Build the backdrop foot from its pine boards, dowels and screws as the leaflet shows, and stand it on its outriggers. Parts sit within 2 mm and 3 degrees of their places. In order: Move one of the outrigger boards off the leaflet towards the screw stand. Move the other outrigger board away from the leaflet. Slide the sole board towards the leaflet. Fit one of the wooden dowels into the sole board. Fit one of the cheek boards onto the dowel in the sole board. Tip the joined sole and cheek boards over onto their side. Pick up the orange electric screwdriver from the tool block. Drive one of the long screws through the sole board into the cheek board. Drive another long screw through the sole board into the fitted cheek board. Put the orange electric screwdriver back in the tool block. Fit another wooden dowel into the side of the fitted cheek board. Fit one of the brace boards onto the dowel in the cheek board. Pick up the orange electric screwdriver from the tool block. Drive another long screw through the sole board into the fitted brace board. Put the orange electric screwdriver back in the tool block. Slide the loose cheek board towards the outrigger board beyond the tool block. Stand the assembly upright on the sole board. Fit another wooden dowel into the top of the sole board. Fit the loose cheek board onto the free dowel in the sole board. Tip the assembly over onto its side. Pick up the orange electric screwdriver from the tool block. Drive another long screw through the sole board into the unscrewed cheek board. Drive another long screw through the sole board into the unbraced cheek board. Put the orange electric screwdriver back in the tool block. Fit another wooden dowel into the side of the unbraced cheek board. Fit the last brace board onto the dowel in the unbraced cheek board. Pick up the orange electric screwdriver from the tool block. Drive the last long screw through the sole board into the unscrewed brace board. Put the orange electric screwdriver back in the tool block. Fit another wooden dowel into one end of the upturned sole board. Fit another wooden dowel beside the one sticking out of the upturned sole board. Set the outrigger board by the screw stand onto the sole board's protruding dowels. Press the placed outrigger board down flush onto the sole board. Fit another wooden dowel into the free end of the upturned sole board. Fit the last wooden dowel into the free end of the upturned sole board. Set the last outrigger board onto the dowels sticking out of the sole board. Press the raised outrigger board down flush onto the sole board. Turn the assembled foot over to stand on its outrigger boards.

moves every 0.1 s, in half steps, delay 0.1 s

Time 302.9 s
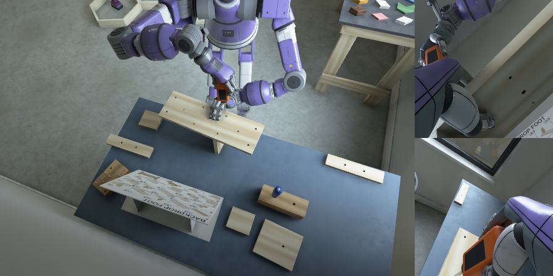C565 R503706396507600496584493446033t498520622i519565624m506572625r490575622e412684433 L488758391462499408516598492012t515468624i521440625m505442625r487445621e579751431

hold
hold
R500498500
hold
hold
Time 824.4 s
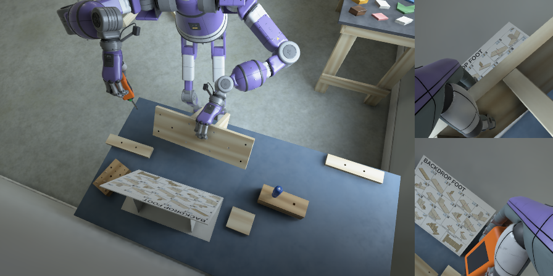C565 R418691388505600498479500402031t492520620i517563623m506570625r485570622e366674456 L476758370484589457550545574012t515469624i521441624m505442624r488445620e565725442

L493522483544500482500t504449468i499527486m500513493e461460449
L493528486541498482500e457468454
L492534488539498483500e452478458
L493530490536500485500e455484466
L497522495527500489500e464490476
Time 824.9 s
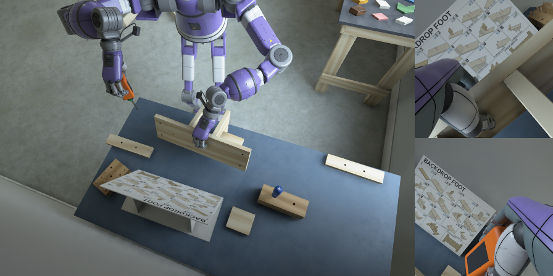C565 R418691388505600498479499402031t492520620i517563623m506570625r485570622e366674456 L474767367498599489554510584013t515469624i521441624m506442624r488444620e555719432

L498508497514500493500e477492484
L500500500507500495500e487494492
L500494500505498497500e495496496
Le498496497
hold
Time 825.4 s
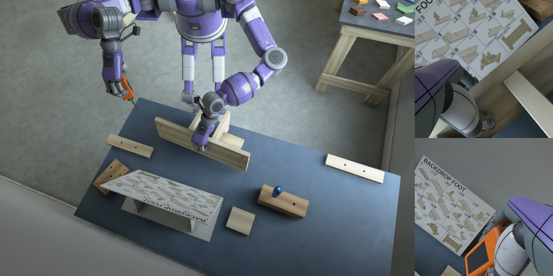C565 R418691388505600498479499402031t492520620i517563623m506570625r485570622e366674456 L474771367502600499553500585013t515469624i521440624m506442624r488444620e550718429

L500492500
L500500500508498497500
L498510501513496494500
L497520499517494493500
L499526498519492492500t506449468
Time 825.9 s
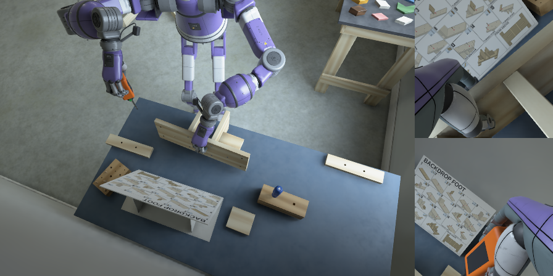C565 R418691388505600498479499402031t492520620i517563623m506570625r485570622e366674456 L474773367505600504552494585013t515469624i521440624m506442624r488444620e548718428

L499526498517494493500
L499518498511496495500e481500494
L500510500e491498497
L500500500503500498500e494498499
Le497496499
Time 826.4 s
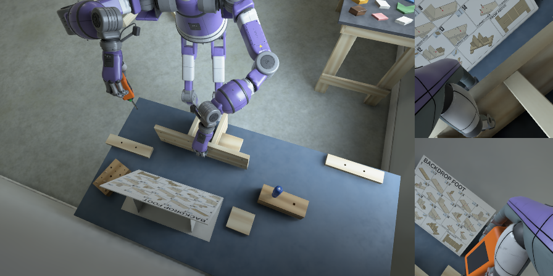C565 R418691388505600498479499402031t492520620i517563623m506570625r485570622e366674456 L474780367508599514548484586013t515469624i521440624m506441624r488444620e543720426

hold
L499494503
hold
Lt506449469i499526487
L501500502500500500500t501473490i499513495m499507497r500502500
Lt500501500i501500500m500501500r500499500
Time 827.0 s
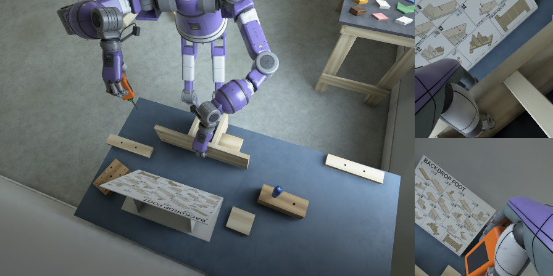C565 R418691388505600498479499402031t492520620i517563623m506570625r485570622e366674456 L474780367507599513548485586013t515469625i520440624m505442624r488444620e543720426

Li501499500m500499500
Lt500501500i500498500m501498500r500498500
Lt500501500i500498500m501498500r500498500
Lt500502499i500497500m501497500r500496500
Lt500508499i500490500m500490500r500490501
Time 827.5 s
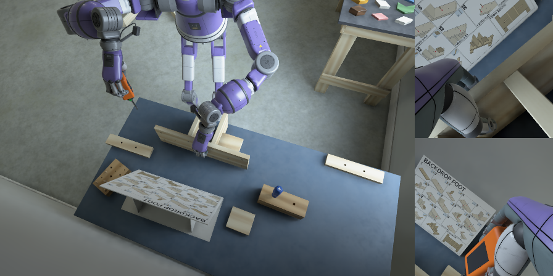C565 R418691388505600498479499402031t492520620i517563623m506570625r485570622e366674456 L474780367508599514548484586020t515472625i521436625m506438625r488441620e542720426

Lt500512499i500485500m499485500r500484501
Lt500510500i500488501m498488501r500486501
Lt500505500i500495500
hold
Li500501500
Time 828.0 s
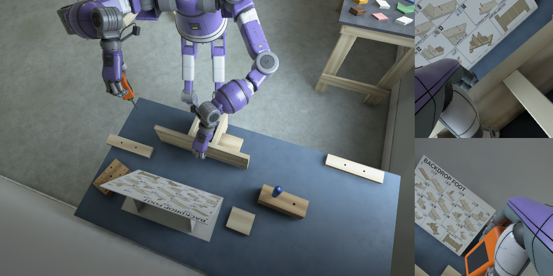C565 R418691388505600498479499402031t492520620i517563623m506570625r485570622e366674456 L474780367508599514548484586045t515483624i521423625m504424626r487424622e542720426

Lr500499500
hold
L500492500
L499482498t500499500
L497464495
L494446492e498470489
L493434490e497464488
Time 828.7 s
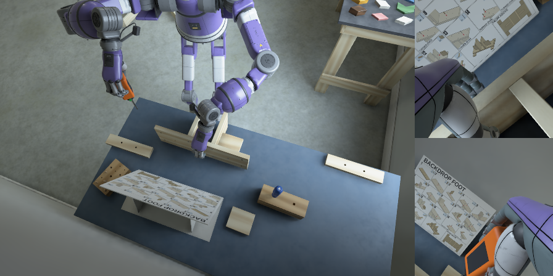C565 R418691388505600498479499402031t492520620i517563623m506570625r485570622e366674456 L474775366508599514548484586044t515483624i521424625m504424626r487423622e542719425

L496430491e495466489
L497440492e496472491
L497460495
L498478497
L499490498
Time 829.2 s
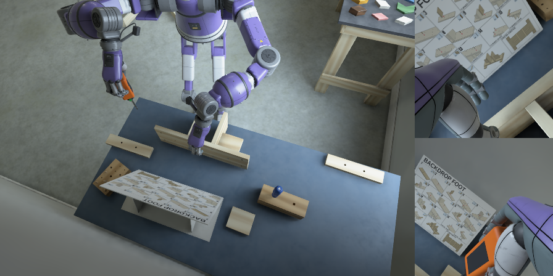C565 R418691388505600498479499402031t492520620i517563623m506570625r485570622e366675456 L473760364508599514548484586044t515483624i521424625m504424626r487423622e542711423

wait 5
L502502499
hold
hold
L503498501
L513492498
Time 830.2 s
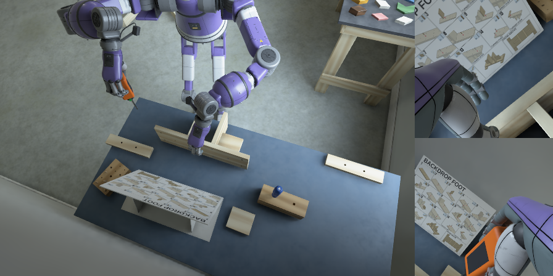C565 R418691388505600498479499402031t492520620i517563623m506570625r485570622e366674456 L473760364508599514548484586044t515483624i521424625m504424626r487423622e541710423

L529482497
L554468494
L572456492
L580450489
L578450490
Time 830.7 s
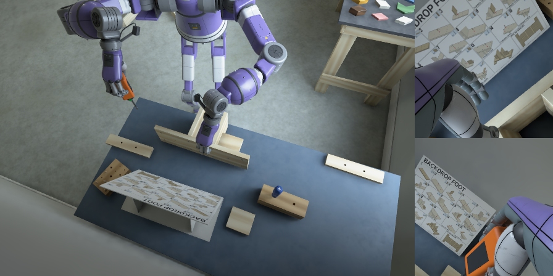C565 R418691388505600498479499402031t492520620i517563623m506570625r485570622e366674456 L486752362508599514548484586044t515483624i521424625m504424626r487423622e551706426

L559462494
L538476496e517484508
L519488496e511488505
hold
hold
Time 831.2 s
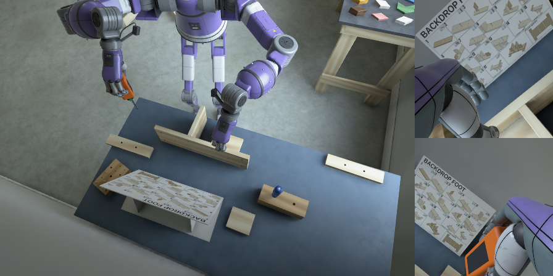C565 R418691388505600498479499402031t492520620i517563623m506570625r485570622e366675456 L497745361508599514548484586044t515483624i521424625m504424626r487423622e556703429

hold
hold
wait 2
B501502500
B502505500
B503508500
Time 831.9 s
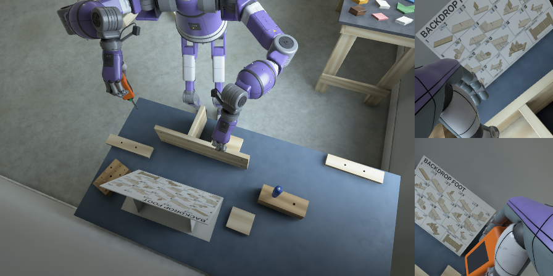C565 R418691388506600498479499402031t492520620i517563623m506570625r485570622e367674455 L498744360508599514548484586044t515483624i521424625m504424626r487423622e557703428

L503502501 B503511500
B504514500
B504516500
B505518500
B506520500
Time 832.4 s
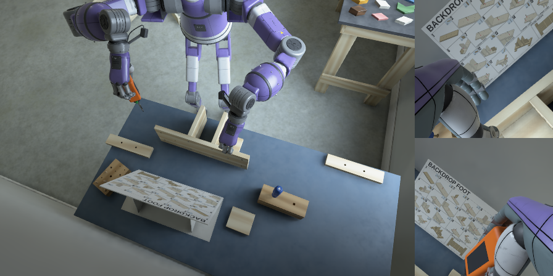C565 R426691385505600498479499402031t492520620i517563623m506570625r485570622e374674452 L506745357508599514548484586044t515483624i521424625m504424626r487423622e565703425

B507523500
B508525500
B508527500
B508529500
B509531499
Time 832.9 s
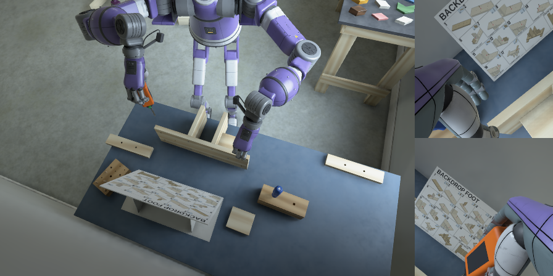C565 R439691378506600498479499402031t492520620i517563623m506570625r485570622e388674446 L519745351508599514548484586044t515483624i521424625m504424626r487423622e578703419

B510532499
B510533500
B510535500
B510536500
B511537500
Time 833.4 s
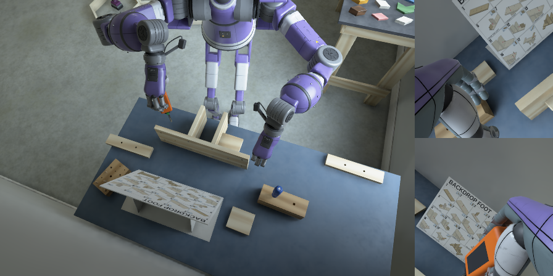C565 R455691371506600498479499402031t492520620i517563623m506570625r485570622e402674440 L535745344508599514548484586044t515483624i521424625m504424626r487423622e592703412

B512538500
B512539500
B511539500
B511539500
B511539500
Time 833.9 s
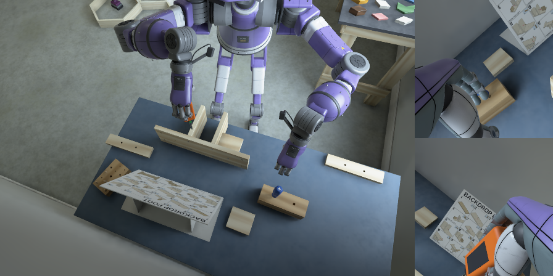C565 R478691361505600498479499402031t492520620i517563623m506570625r485570622e426674429 L558745334508599514548484586044t515483624i521424625m504424626r487423622e617703402

B512539500
B512538499
B511538499
B511538500
B511537500
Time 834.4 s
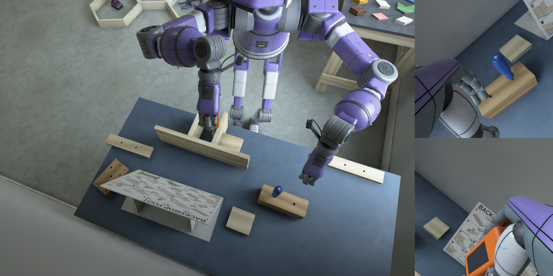C565 R498691352505600498479499402031t492520620i517563623m506570625r485570622e446674420 L578745325508599514548484586044t515483624i521424625m504424626r487423622e637703392

B511536500
B510534500
B509532500
B509531500
B509529500
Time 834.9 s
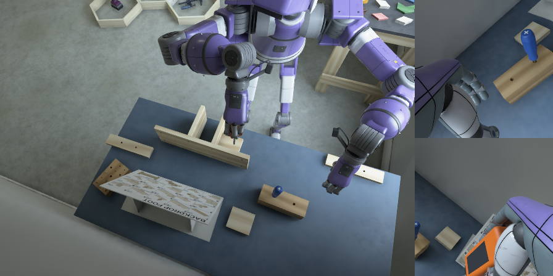C565 R514691345505600498479499402031t492520620i517563623m506570625r485570622e461674414 L594745317508599514548484586044t515483624i521424625m504424626r487423622e652703386

B508528500
B508527500
B507524500
B506522500
B506519500
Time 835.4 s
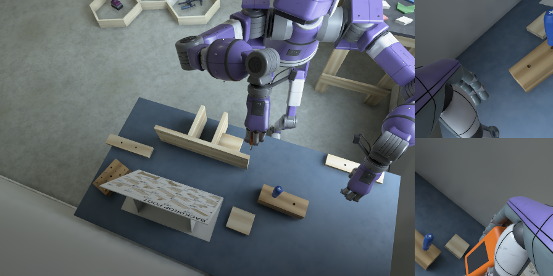C565 R529691339505600498479499402031t492520620i517563623m506570625r485570622e476674407 L608745311508599514548484586044t515483624i521424625m504424626r487423622e666703379

B505517499
B504514500
B504512500
B503509500
B502507500
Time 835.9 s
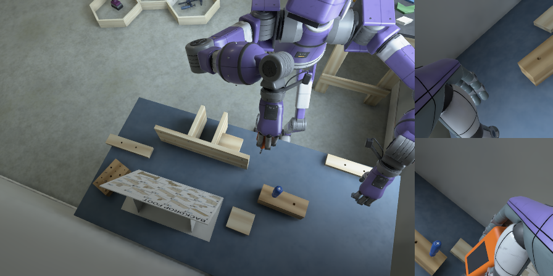C565 R537691335505600498479499402031t492520620i517563623m506570625r485570622e485674403 L616745307508599514548484586044t515483624i521424625m504424626r487423622e675703375

B501504500
hold
hold
hold
hold
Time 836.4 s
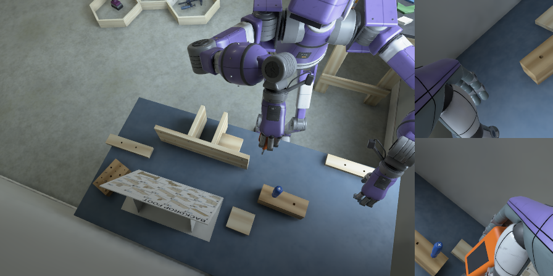C565 R537691335505600498479499402031t492520620i517563623m506570625r485570622e486674403 L617745307508599514548484586044t515483624i521424625m504424626r487423622e676703375

hold
R509492492500506500500
R518484480500512500500
R534472465498522501500
R548466450498530501500
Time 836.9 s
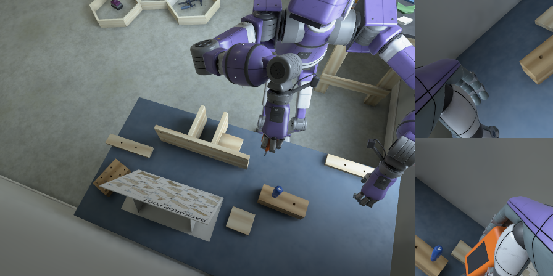C565 R540688332506600498472499404031t492520620i517563623m506570625r485570622e489673400 L617745307508599514548484586044t515483624i521424625m504424626r487423622e676703375

R557472439497536499500
R561480434496540501500
R563492432496540501500
R562504435496540501500
R552528445496534501500
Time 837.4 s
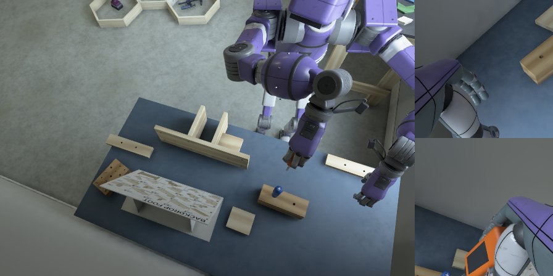C565 R556683314504600494441498419031t493520620i517563623m506570625r485570622e514665387 L617745307508599514548484586044t515483624i521424625m504424626r487423622e676703375

R538552459497526502500e565516482
R524574471498518501500e536528485
R517586479497512499500
R515594483497510499500
R516592484498510501500
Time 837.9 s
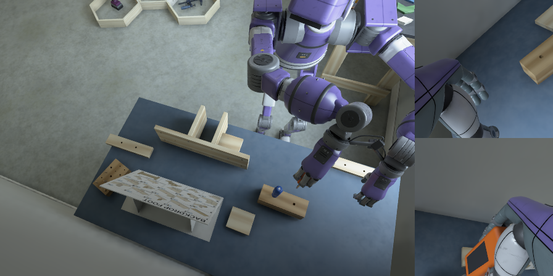C565 R564705304503600491425496434031t493520620i517563623m506570625r485570622e531674380 L617745307508599514548484586044t515483624i521424625m504424626r487423622e676703375

R516592484500510500500
R516592484500510500500
R514590485500508500500e523546491
R511582488498508501500e523538494
R507566493e515530497
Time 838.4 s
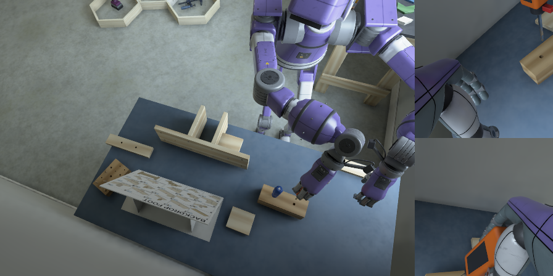C565 R568728300502600491420496440031t493520620i517563623m506570625r485570622e536685377 L617745307508599514548484586044t515483624i521424625m504424626r487423622e676703375

R505552497500502500500
R502536499
R500522500
hold
hold
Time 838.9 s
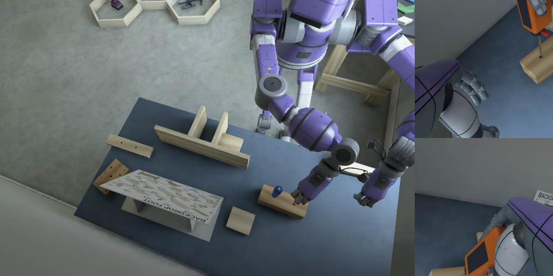C565 R569739299501600490419495441031t493520620i517563623m506570625r485570622e539692376 L617745307508599514548484586044t515483624i521424625m504424626r487423622e676703375

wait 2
R500500500
R501504502
R501508502502498499500
R500512500
R500514500499498498500
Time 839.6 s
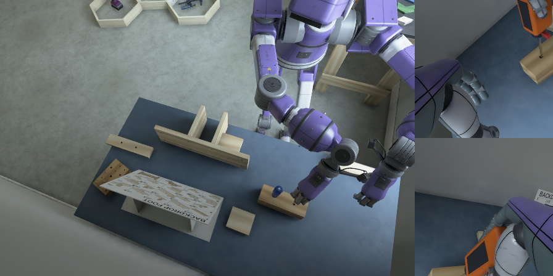C565 R569741299502600491420496441031t493520620i517563623m506570625r485570622e539693376 L617745307508599514548484586044t515483624i521424625m504424626r487423622e676703375

R501514502
R500510500
R500508500
hold
hold
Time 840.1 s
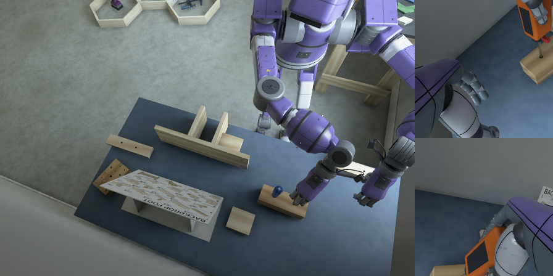C565 R569744299503599490420496440031t493520620i517563623m506570625r485570622e538695376 L617745307508599514548484586044t515483624i521424625m504424626r487423622e676703375

hold
hold
R501504502
R501510502
R500522500
R500532500
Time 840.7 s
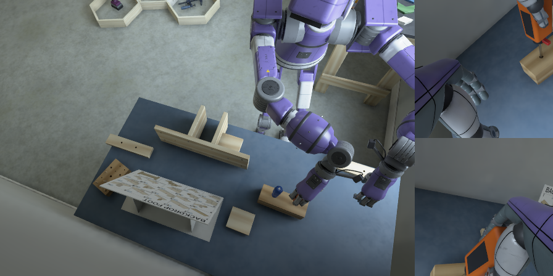C565 R569746299503599490420496440031t493520620i517563623m506570625r485570622e538696376 L617745307508599514548484586044t515483624i521424625m504424626r487423622e676703375

R500536500
R500534500
R501530502
R501524502
R500514500
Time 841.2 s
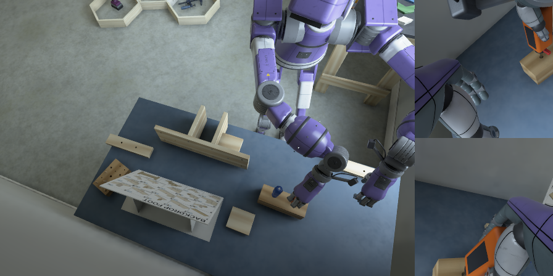C565 R569756299502599490420496440031t493520620i517563623m506570625r485570622e539701377 L617745307508599514548484586044t515483624i521424625m504424626r487423622e676703375

R498506501
hold
hold
R500498500
hold
